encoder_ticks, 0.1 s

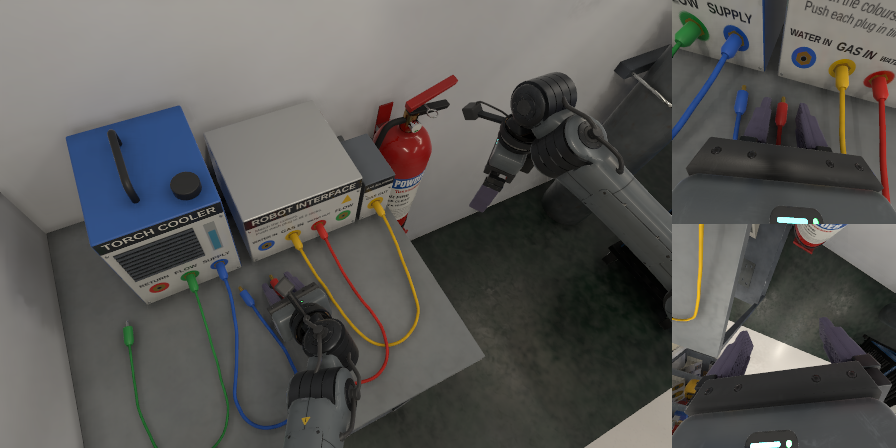R joints 39 -7 -13 70 15 -109 144, 616 -120 150, 1 3 -100, 59 -81 -2, 94. L joints 42 46 -81 82 11 -40 -100, 642 302 27, 83 9 -55, 11 -99 0, 36. Torso joints 549. Base. Camera 341 380 774, 44 -27 -86, -45 -89 6
2488,1971,1898,2848,2216,806,3689,94,2521,2567,1131,2982,2174,1593,912,36,549,0,0,2048

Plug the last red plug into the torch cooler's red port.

2487,1971,1898,2848,2216,806,3689,94,2519,2558,1129,2964,2177,1603,913,36,549,0,0,2048
